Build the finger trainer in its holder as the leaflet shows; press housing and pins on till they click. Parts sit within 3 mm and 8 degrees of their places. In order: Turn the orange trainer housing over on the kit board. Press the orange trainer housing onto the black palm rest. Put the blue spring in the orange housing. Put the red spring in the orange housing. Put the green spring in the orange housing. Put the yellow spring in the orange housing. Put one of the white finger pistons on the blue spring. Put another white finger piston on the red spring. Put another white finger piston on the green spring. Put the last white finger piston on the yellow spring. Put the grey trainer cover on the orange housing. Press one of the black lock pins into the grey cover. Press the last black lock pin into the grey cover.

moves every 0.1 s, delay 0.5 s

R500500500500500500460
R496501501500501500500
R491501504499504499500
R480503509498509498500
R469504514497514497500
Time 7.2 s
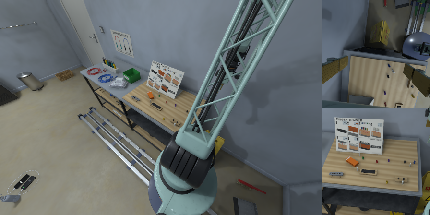C549 R611653418500600500440500420176e575470363

R458506519496517497500
R452507522496520497500
R448509523496522497500
R445509524495523497500
R443510526494524498500
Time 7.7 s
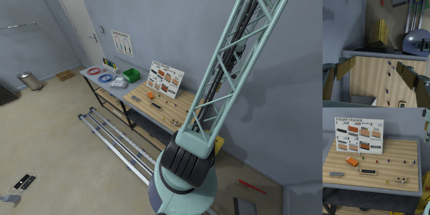C549 R605654420501600498433500426136e572471365

R442512526494525499500
R442512526494525499500
R441513525494525500500
R442514527494525501500
R443515526495525502500
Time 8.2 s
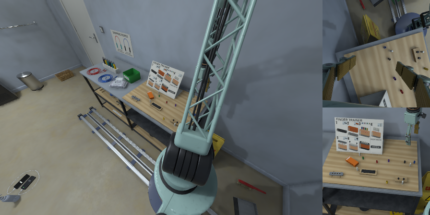C549 R579658431506599488410501456136e556474378

R442515526495525503500
R442516525495525504500
R443516526495525505500
R443517526495525505500
R443517526496525506500
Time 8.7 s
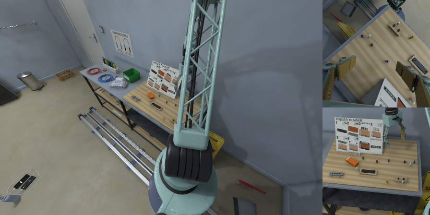C549 R550664444502597475400502500136e539486395

R443519526496525507500
R444518526497525507500
R443519527497525507500
R443520527497525508500
R444521527498526508500
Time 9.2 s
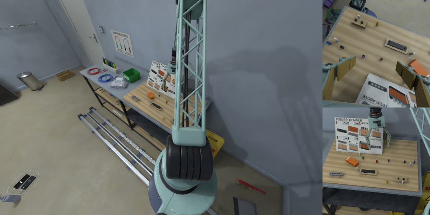C549 R520672457488594467409503542136e528500409

R447520526499525508500
R453517522500522508500
R463513519501518507500
R475510514501513506500
R486505508502508504500
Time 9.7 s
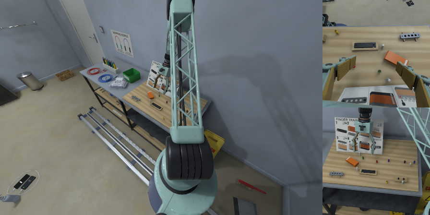C549 R490682470468589468435503576136e520515419

R496502504502505503500
R500500502
hold
R501500501501500501500
hold
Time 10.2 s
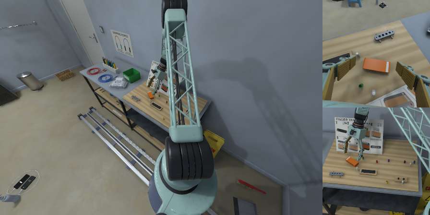C549 R470689479453586477460503592136e514525424

hold
R500505500500500500492
R500511500
R500521499
R500528499
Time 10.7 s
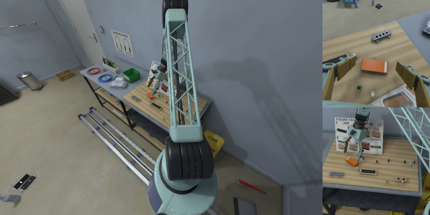C549 R470690480451585480462500593136e514525424

R499529499
R499525498
R498516498
R499510499
hold
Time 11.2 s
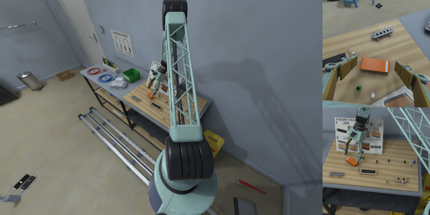C549 R470696479451585480462500593128e514528426

hold
hold
R500500500500500500472
hold
hold
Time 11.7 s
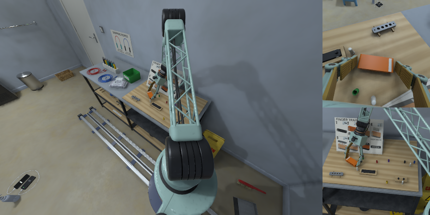C549 R469705479451585480462500593128e514536430

hold
hold
hold
hold
hold
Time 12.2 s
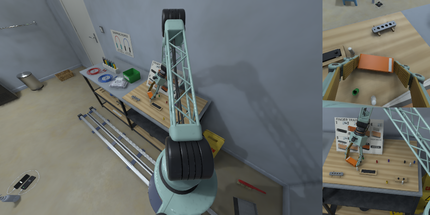C549 R469705479451585480462500593113e514536430

R500495500
R500489500
R500479500
R500472499
R500466498501500499500
R501465495503501498500
R503471489506503495500
R505480483510505491500
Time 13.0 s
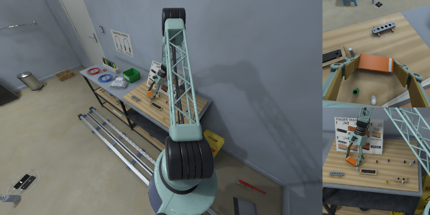C549 R469703479451585480463500593112e514534429

R507491477514505486500
R508497473516505482500
R509500471517503478500
R509500470517501476500
R509500469516498473500
